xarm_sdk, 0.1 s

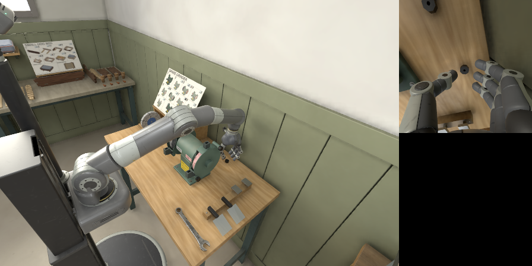R 774 -50 55, 0 0 -100, 95 -33 0, 36, tips 0 -30 176, 30 29 178, 0 28 178, -30 28 178. Base. Camera 34 -645 882, 52 62 -58, 79 -61 5
arm.set_servo_cartesian([773.7, -49.7, 55.4, -179.9, 0.2, 70.9])
arm.set_gripper_position(199)
arm.move_thumb(0.0, -30.5, 175.9)
arm.move_index(30.3, 29.0, 177.6)
arm.move_middle(0.0, 28.4, 178.1)
arm.move_ring(-30.3, 28.4, 177.9)
base.move(0.0, 0.0, 0.0)

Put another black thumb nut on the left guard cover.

arm.set_servo_cartesian([772.1, -49.6, 42.2, -180.1, 0.3, 69.7])
arm.set_gripper_position(197)
arm.move_thumb(0.0, -30.2, 175.3)
arm.move_index(30.3, 29.1, 177.6)
arm.move_middle(0.0, 28.1, 178.5)
arm.move_ring(-30.3, 28.4, 177.8)
